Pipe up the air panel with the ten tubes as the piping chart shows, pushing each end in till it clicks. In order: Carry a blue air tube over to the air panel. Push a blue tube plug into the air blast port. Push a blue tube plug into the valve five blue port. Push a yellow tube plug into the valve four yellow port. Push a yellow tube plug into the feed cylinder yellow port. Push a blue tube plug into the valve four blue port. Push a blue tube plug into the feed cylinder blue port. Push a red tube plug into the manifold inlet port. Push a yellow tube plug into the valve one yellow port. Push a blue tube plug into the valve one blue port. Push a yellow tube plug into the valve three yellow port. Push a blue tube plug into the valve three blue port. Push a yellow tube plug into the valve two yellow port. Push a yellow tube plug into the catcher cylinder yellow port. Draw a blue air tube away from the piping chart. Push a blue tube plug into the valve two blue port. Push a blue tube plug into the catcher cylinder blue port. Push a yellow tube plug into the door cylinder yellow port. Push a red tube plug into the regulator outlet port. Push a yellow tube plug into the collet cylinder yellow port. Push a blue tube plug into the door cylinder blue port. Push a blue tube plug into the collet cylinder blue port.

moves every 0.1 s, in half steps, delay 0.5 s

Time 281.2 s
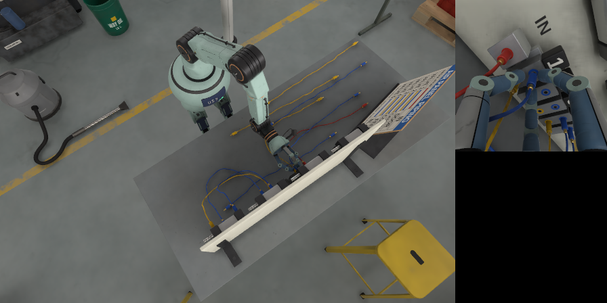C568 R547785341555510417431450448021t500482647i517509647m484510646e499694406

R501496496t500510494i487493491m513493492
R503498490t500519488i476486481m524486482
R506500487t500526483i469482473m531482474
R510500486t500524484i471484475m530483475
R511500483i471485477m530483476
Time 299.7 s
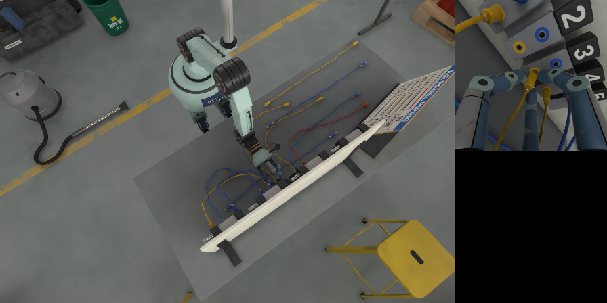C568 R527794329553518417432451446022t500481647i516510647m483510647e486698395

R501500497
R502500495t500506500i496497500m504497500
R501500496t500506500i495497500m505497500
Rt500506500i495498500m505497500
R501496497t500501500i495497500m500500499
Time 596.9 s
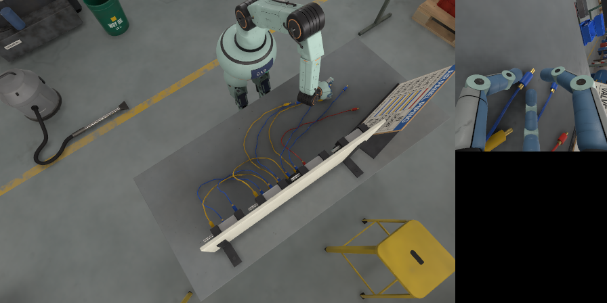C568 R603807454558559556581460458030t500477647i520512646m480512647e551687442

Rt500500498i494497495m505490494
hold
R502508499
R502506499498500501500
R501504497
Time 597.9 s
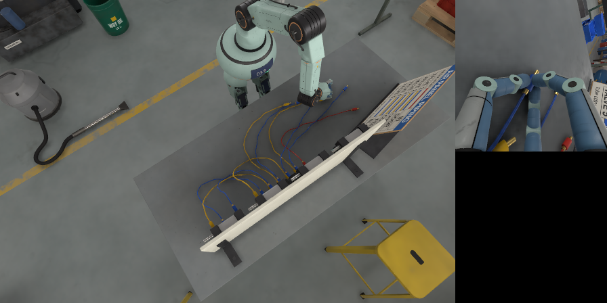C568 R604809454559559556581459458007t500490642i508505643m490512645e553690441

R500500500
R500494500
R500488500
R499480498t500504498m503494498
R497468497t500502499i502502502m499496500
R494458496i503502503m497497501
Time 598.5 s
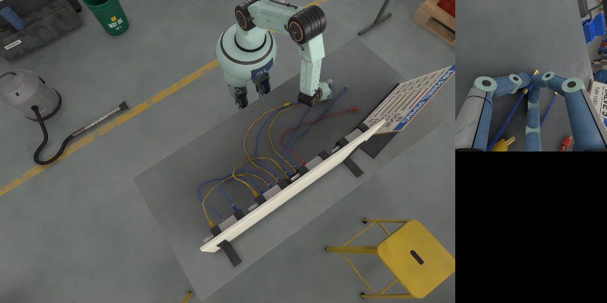C568 R604809454558559556581460458007t500489643i507504642m490511645e553690442

R494452496i503502502
R496456495m500497500
R499472498t500502500m502497499
R500490500
hold
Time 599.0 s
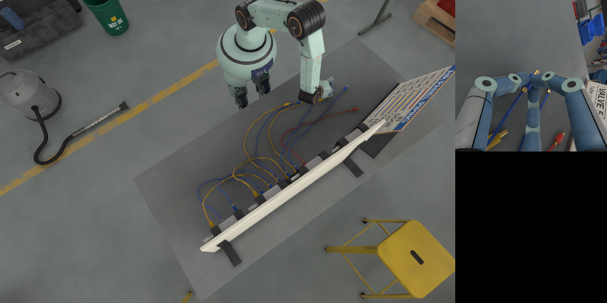C568 R604803454559559556581459458008t500487645i508504643m490510645e552686443

hold
R490478491500506500500
R480454479500514500500
R473434471500520500500
R467424465500524500500
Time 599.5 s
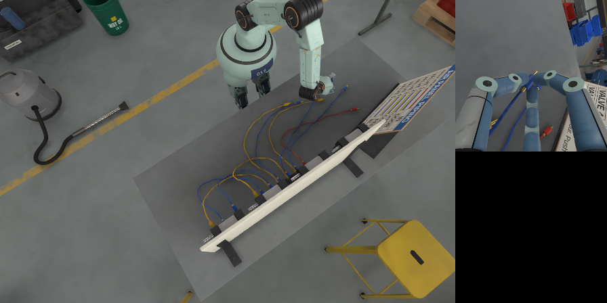C568 R603795453559559556581459458011t500487645i510506644m488510646e548679447

R462422458500528500500
R459424455500528500500m503498499
R453430451502530499500i499499500m504498499
R449440446502532499500t500503498i498499499m505498498
R443446442500532500500t500504498i497498499m505497498
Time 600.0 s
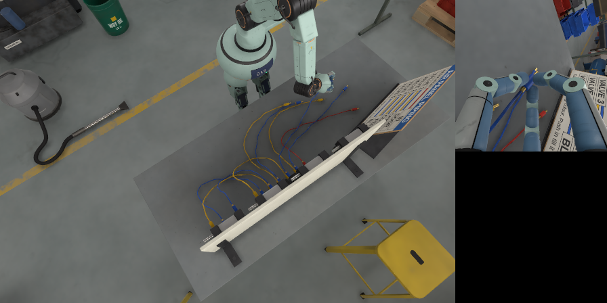C568 R599784448565559548576459449011t500487645i510506644m488510646e542672450

R443452442500532500500t500505497i496498498m505496497
R442458438500534500500t500506497i496498498m505495497
R441464436501534502500
R441468436501534502500t500506497
R442472438500536500500t500506497i499499500m505495497
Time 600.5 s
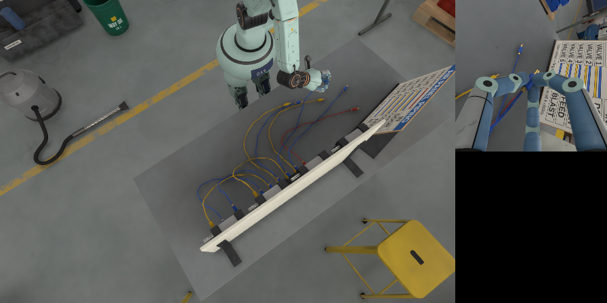C568 R586765434576558528558459429009t500488645i509505644m490511646e527657461

R442476438500536500500
R445480439499534503500t500506497
R446482436499534503500t500505498i501499500m503495498
R447484440500534500500t500506497i500499500m504494497
R446486436500536500500t500505498i501499501m503495498
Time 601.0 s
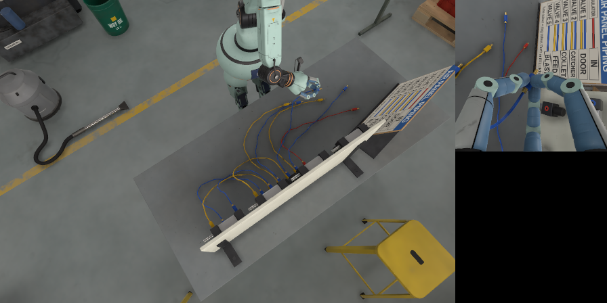C568 R570755416581559503533460414006t500489644i506504643m491511646e516651468

R445486435499536503500i500499500m504494497
R444488431499534503500t500506497i499499499m505494497
R443488429500534500500t500507497i498498499m505493497
R440490426500534500500
R440492426498532501500
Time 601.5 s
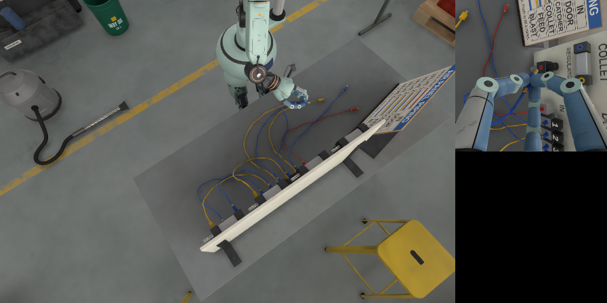C568 R554750399578559478504460408006t500489644i507504643m491511646e511649471

R441492423498530501500
R440490421498528501500
R442492421497526499500
R444494420497524499500
R445496417497522499500
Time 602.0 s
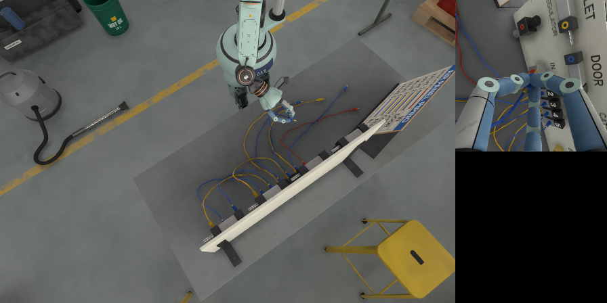C568 R538746379567559455475460412005t500490645i507503644m491512646e507650470

R453498415497520499500i499499500
R464504409497518499500
R476508407498516501500
R498516410499512503500
R518522417501508504500
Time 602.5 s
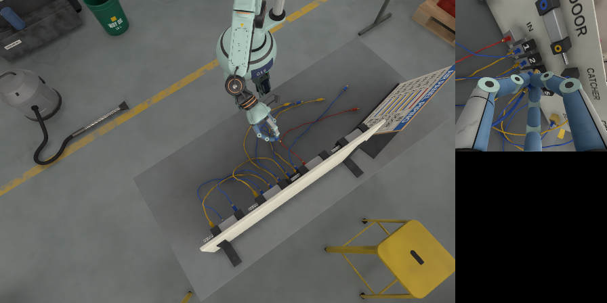C568 R521744358555558440455460420005t500490645i507503644m491512646e503654463

R530522434
R528518454501502502500
R519510476
Rt500505497i501501500m504493497
Rt500503498i502501501m503494498
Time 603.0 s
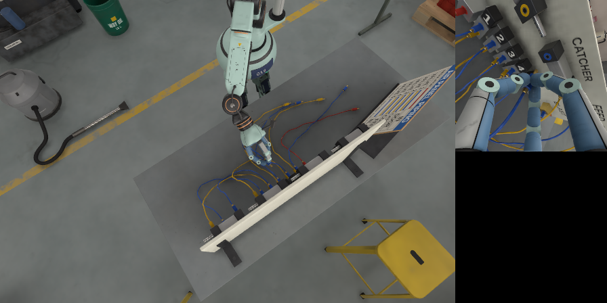C568 R515746334546558433445459427005t500490645i507503644m491512646e501663449

hold
Rt500502499i502501501m501495499
Rt500501500i501501500m500495499
R500502500501502502500t500502499i499500499m502495498
R504500499505512502500t500503499m503495498
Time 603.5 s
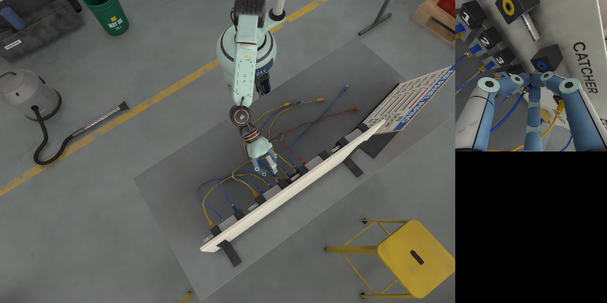C568 R519749325545559432444460428006t500490645i507503644m491512646e503670442

R508498497508520506500t500504498i498499499m504495498
R506498500506516504500t500505498i498499499m505495498
Rt500504498m504496498
hold
R499500498
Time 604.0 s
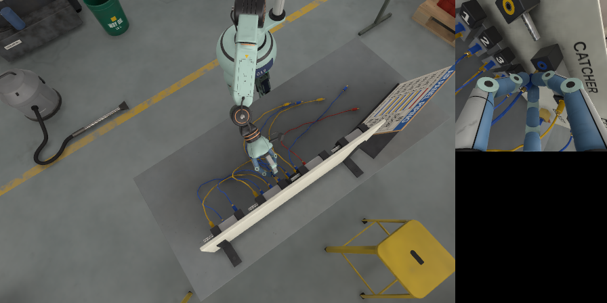C568 R519749325543559432443460428008t500488645i508504644m489510646e503670442

hold
hold
hold
R504494499501496502500
R507488495503494503500
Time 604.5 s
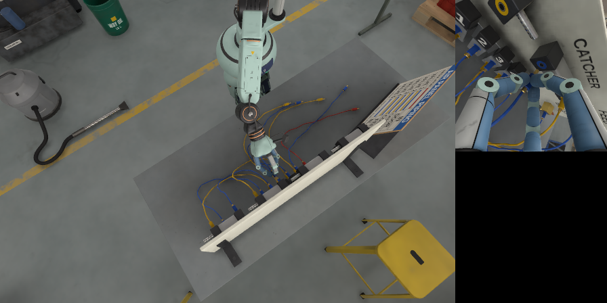C568 R520749325536562431437461432006t500489645i506503643m490511647e506668444

R508492493
R506500492
R502504493
R498504494
R499504496
R501502496
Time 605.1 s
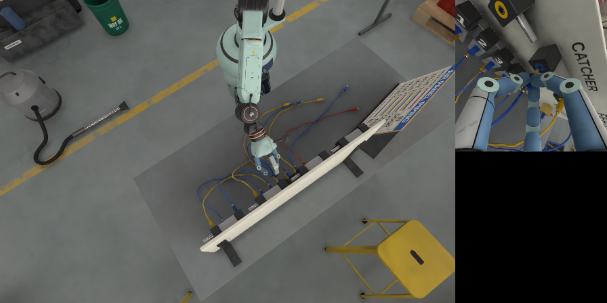C568 R521747324537563432440461431006t500489645i506503643m490511647e506669443

hold
R501500497
R503500497
R503500497
R503498497
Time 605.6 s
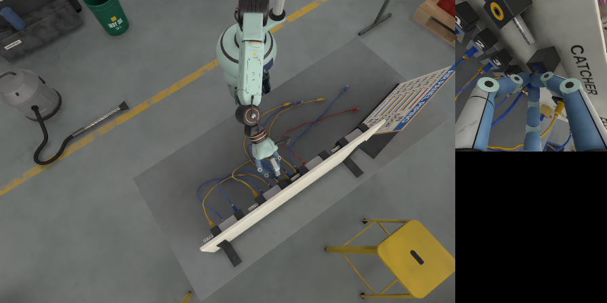C568 R521748323537564432440461430006t500489645i506503643m490511647e506670442

R504500494
R504500494t500504498m505495497
R504502494t500503499m504496498
Rt500501500m503495498
Rt500501500i498499500m503495498
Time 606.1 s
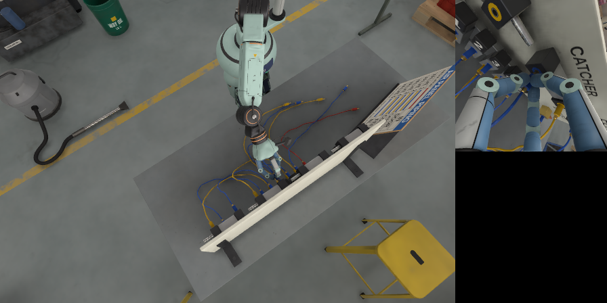C568 R522748322537564432440461430006t500489645i506503643m490511647e506671442

R500498500t500503499i497498498m505495497
Rt500497501i503502502m498500501
Rt500501500i499500500m502498499
Rt500498501i502501501m499500501
Rt500503499i496498498m505497498
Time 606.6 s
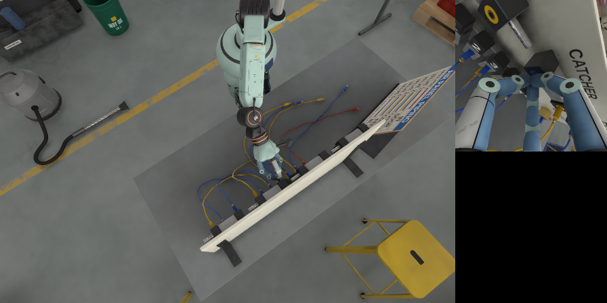C568 R523748321537564432440461430002t500491644i507504644m493507645e506671441

Rt500507497i491495495m509495495
Rt500508496i490494494m510494494
Rt500497502i503502502m497502502
R497502503t500498501i502502501m499501501
R486506522497502499500t500495501i504503501m496503501
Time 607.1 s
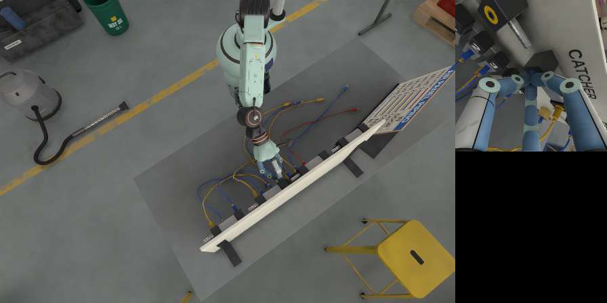C568 R523748321537564432440461430002t500490645i508504645m493504645e506671441

R475512543497504497500t500491501i508505501m492505501
R466520565497510497500t500488501i511506502m488507501
R465528576497516499500
R472540584503522501500
R484550582507526502500
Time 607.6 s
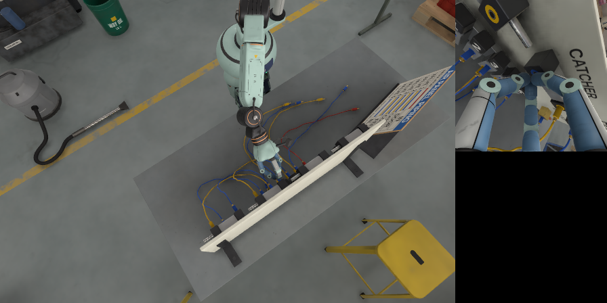C568 R522748321537563432440461430003t500490646i508505645m493504645e506671441

R493560577510528503500i501501500
R497568571512530504500
R500576566512532504500
R499580558510530503500
R495580546507526502500
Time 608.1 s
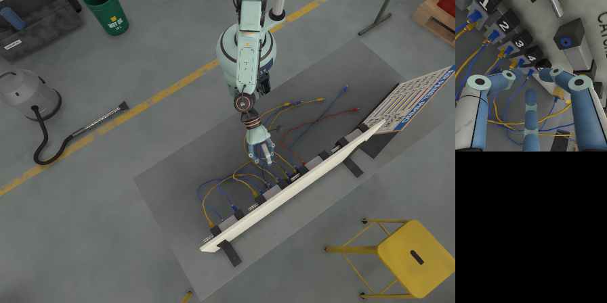C568 R514756340528563427430461440028t500478647i519511647m481511646e505662450

R492576537507522502500
R492560526505518502500
R494544519503512501500
R497522510500506500500
hold
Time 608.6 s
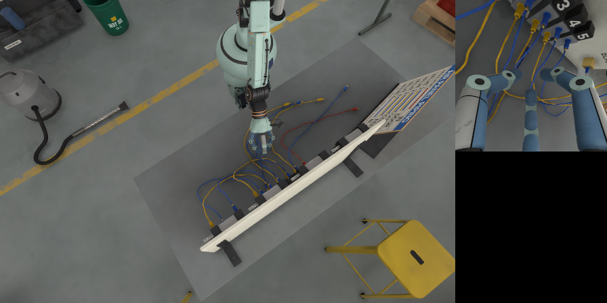C568 R513777359507570429417465457029t500477647i520511647m480511646e511661452

hold
R500500500
R499502498t500501500i498499500m501500500
R500514487t500505498i494497497m505497498
R501528478t500501500i499499500m500499500
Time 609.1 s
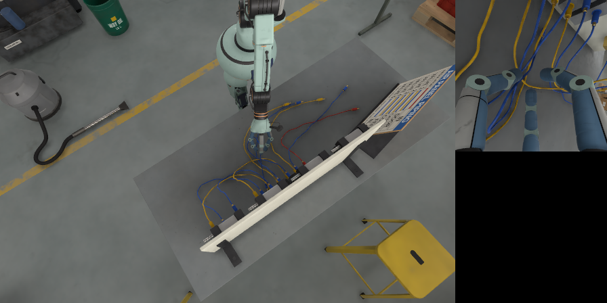C568 R511789364498572430413465466029t500477647i520511647m480511646e514666446

R500532477t500503499i496498499m504498499
R500526481t500498501i502501501m498501501
R499514490t500499501m500501501
Rm499501501
hold
Rt500506500i496498500m504497500
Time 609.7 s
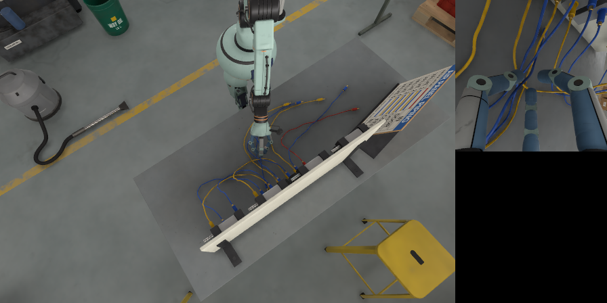C568 R511793361498572431413465466024t500480646i517510646m483510646e514669443

Ri496498500
Rt500506500i496498500m505497500
Rt500506500i496497500m505497500
Rt500506500i496498500m505497500
Rt500506500i496497500m505497500
Rt500506500i496497500m505497500
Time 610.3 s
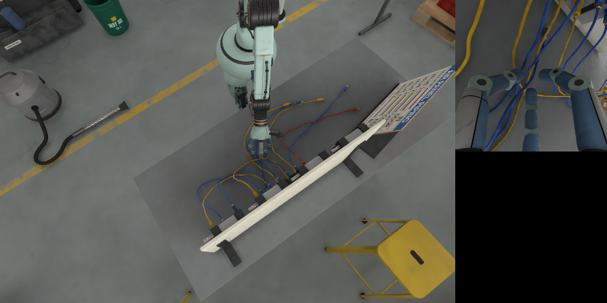C568 R511795359498572430413465466024t500480647i517510646m483510647e514672440

Rt500506499i496497500m505497499
Rt500507499i495498500m506496499
Rt500508499i495498500m507495499
Rt500506499i495497500m502498499
Rt500503498i494496499
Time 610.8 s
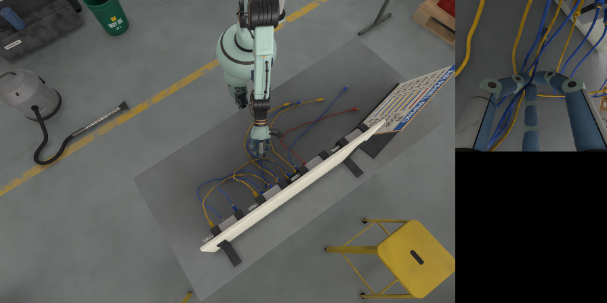C568 R511795359498572430413465466007t500490647i511507647m490506647e514672440

Ri493496498m502497497
Rt500509496i494496496m509493495
Rt500513495i491495494m513490493
Rt500515493i488492491m517489491
hold
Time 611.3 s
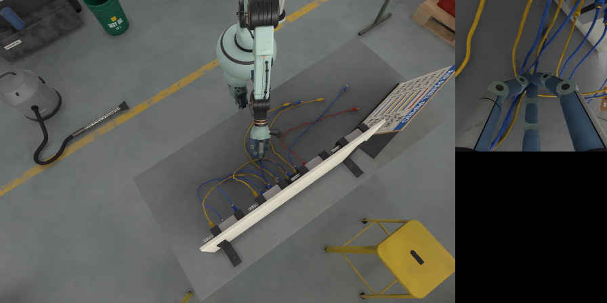C568 R511795359498572430413465466001t500493649i507505648m492506649e514672440

Ri488491491m515489490
hold
hold
R497486510
R493470522
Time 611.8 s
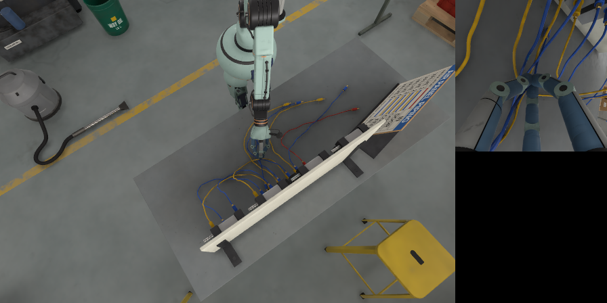C568 R511795359498572430413465466000t500495649i504505648m493506649e514672440

R487456530
R484450533
R482448532
R480446533
R479446531
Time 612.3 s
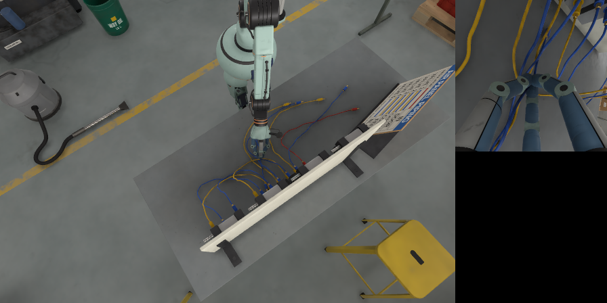C568 R511794360498572430413465466000t500495649i504505647m494506649e514671441

R478448529
R480456522
R484466516
R491480510
hold
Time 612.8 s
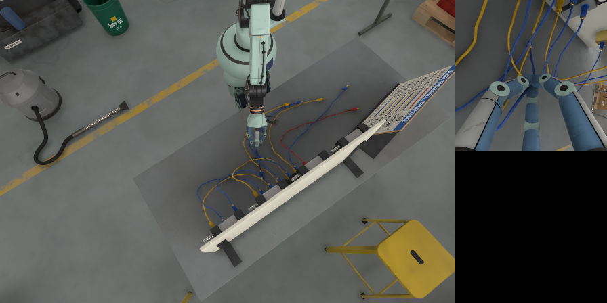C568 R506781369498572430413465466000t500495649i504505647m493506649e511660453

hold
hold
hold
hold
hold
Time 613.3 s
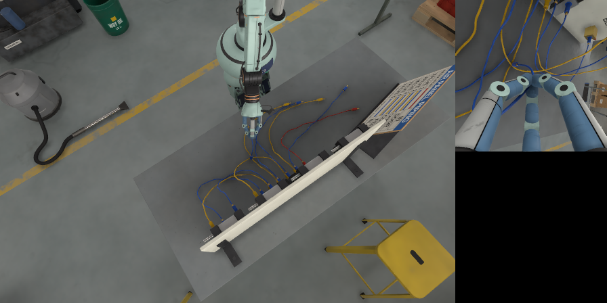C568 R502770374498572430413465466000t500495649i504505647m493506649e509653464

hold
hold
hold
hold
R492484507500506500500
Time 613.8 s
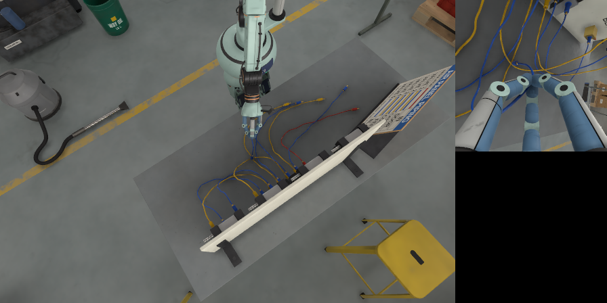C568 R502770374498572430413465466000t500495649i504505647m493506649e509653464

R481468513500512500500
R471462514500518500500
R466466512500522500500
R462478507501522502500
R458490502501522502500
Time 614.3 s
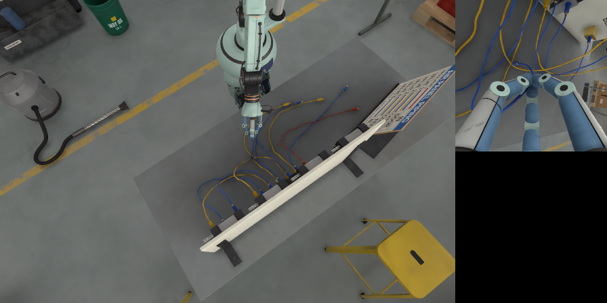C568 R502770374498572430413465466000t500495649i504505647m493506649e509653464

R456500494500522500500
R454510491500524500500
R456520488501522502500
R457528487501522502500
R461536486500522500500
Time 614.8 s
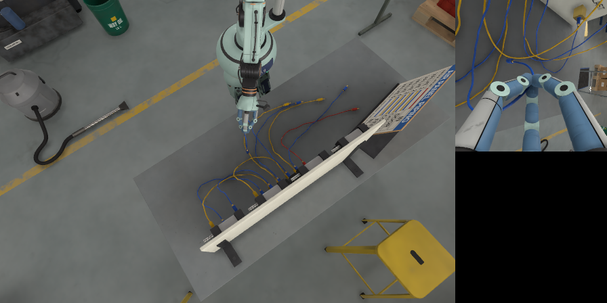C568 R494762377487572432408465480000t500495649i504505647m493506649e509649472

R466544487500522500500
R472542487499518503500
R482538491499512503500
R498534507498508501500
R512532523496504501500
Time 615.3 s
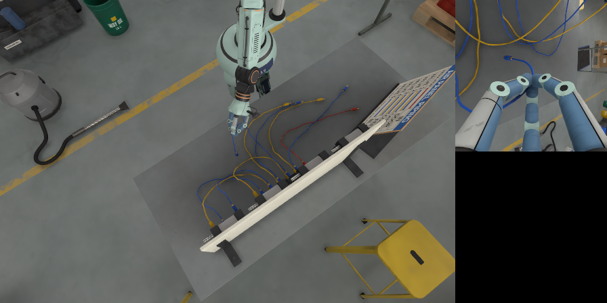C568 R482766375474572436406465499000t500495649i504505647m493506649e508652466

R523536534496502501500
R527542539496502501500
R525542540494502502500
R525542542495500504500
R525542542497500503500
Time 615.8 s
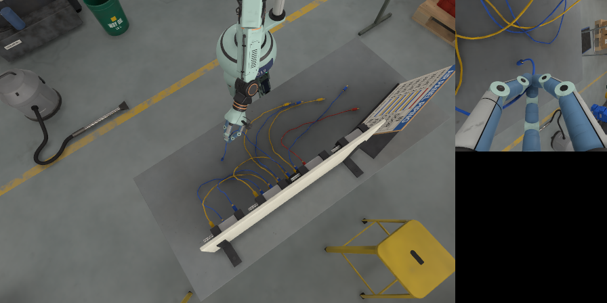C568 R476776373465572440407465513000t500495649i504505647m493506649e507658456

R525544542496500501500
R527542539496500501500t500514493
R527540539494500502500
R523538536
R520532531497498503500
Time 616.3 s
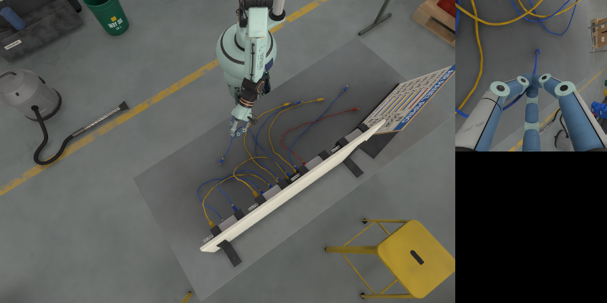C568 R482787383462568438408463516000t500495649i504505647m493506649e511663450

R510518518
hold
hold
hold
R500500500
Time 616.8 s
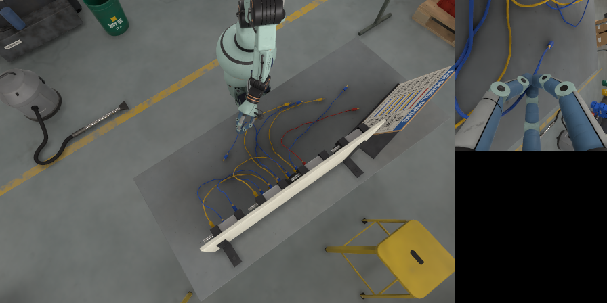C568 R489798394460565435409462518000t500495649i504505647m493506649e517671442

hold
hold
hold
hold
Rt500509494i492493494m511491492
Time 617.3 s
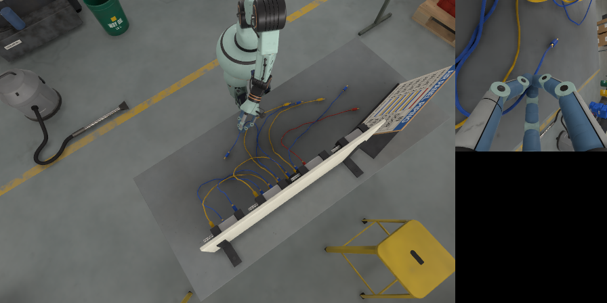C568 R490800396460564435409461517000t500495649i504505647m493506649e519674440

Rt500496497i503499498m500498496
Rt500484499i513505500m490504498
Rt500483499i516507501m487506499
Rt500484499i514507501m487507499
Rt500494499i507504500m493503500
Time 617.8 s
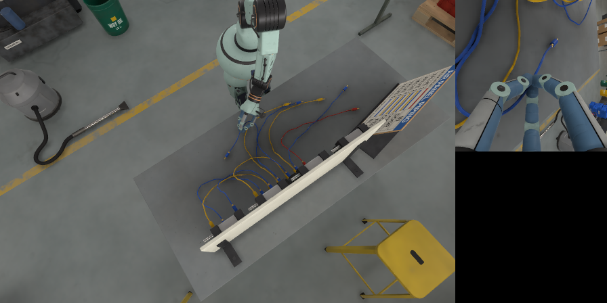C568 R490800396460564435409461517000t500495649i504505647m493506649e519674440

Rt500499500m498501500
hold
R492490490498504501500
R481476477496508501500
R470474457495508504500
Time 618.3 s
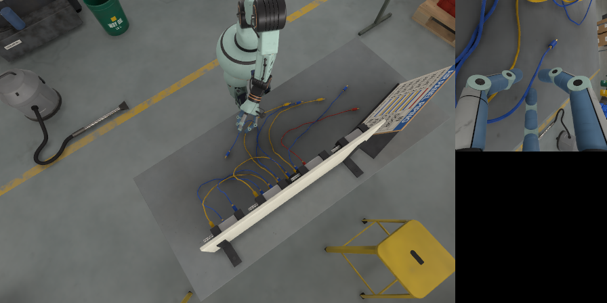C568 R490800396460564435409461517029t500476646i518510647m481511646e519674440

R459484438493506505500
R456502431495502504500
R460522434497498503500
R467528444496494501500
R477524459498494501500
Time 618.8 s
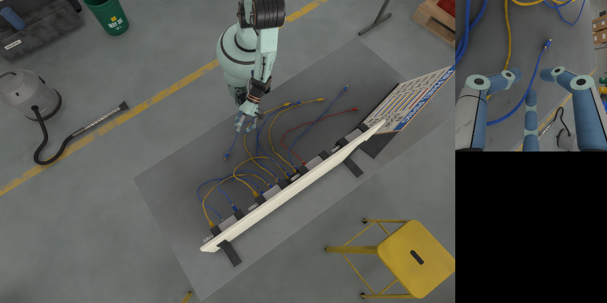C568 R488797393457563435410461521030t500477647i520511646m480512646e518672441

R488514479
R497506492
hold
hold
hold
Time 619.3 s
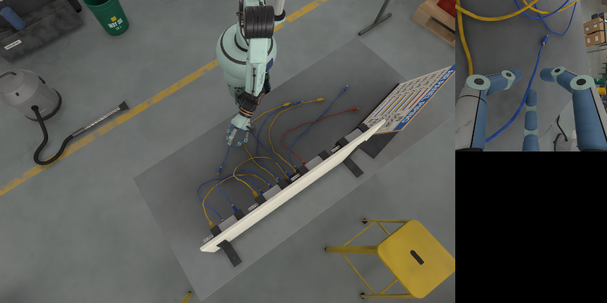C568 R477800376456559432411460522030t500477647i520512646m480512646e510678436

R488502483500492500500
R475504464500484500500
R463504449499478498500
R459504443499474498500
R459504444500472500500
R463504449500474500500
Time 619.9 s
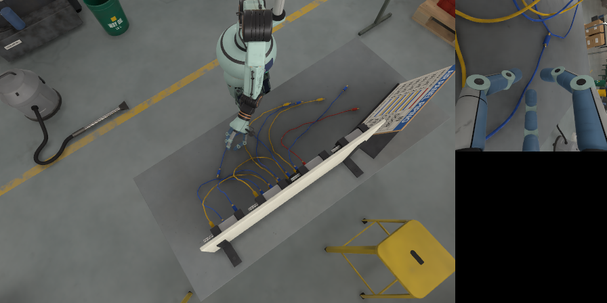C568 R476801374456559432411459522030t500477647i520512646m480512646e509680434

R471504459500480500500
R479502471499486498500
R488500485
R496502495500498500500
R500500500
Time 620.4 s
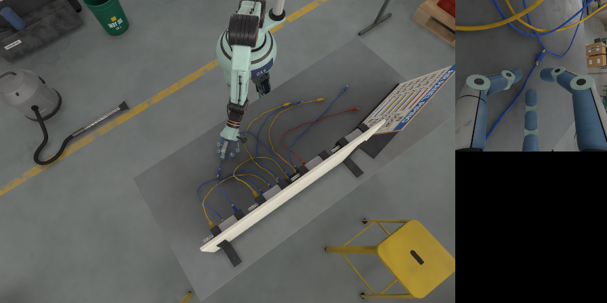C568 R468802361471559425409459504030t500477647i520512646m480511646e496683432

R500500500
R499500498
R497504484
R494506472
R492514465
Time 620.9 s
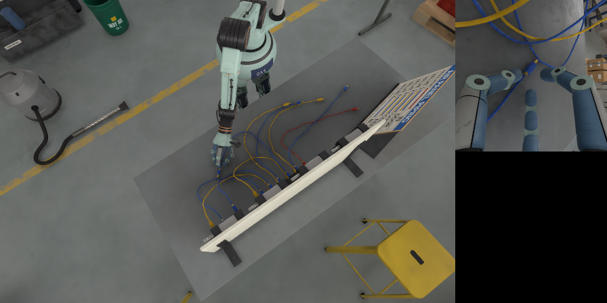C568 R463803354479559422409459494030t500477647i520512646m480511646e489686432

R492522465500502500500
R494526477
R499524490t500506500i495497500m505497500
R500520500t500510501i490494500m509494500
R498520501i490494500m508493500
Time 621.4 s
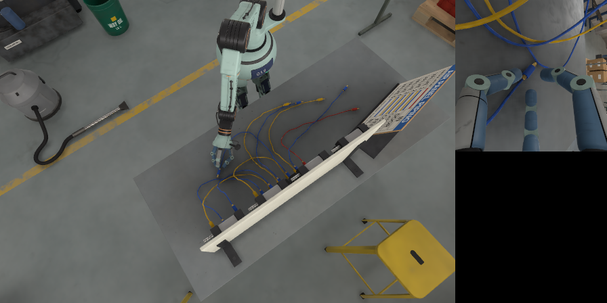C568 R462803351479559422409459494030t500477647i520512646m480511646e489687431

Rt500499500i496498498m501496499
R498516501t500498499i496497496m503493496
Rt500501498i493496495m507490494
R499512503i494497496
Ri496498498
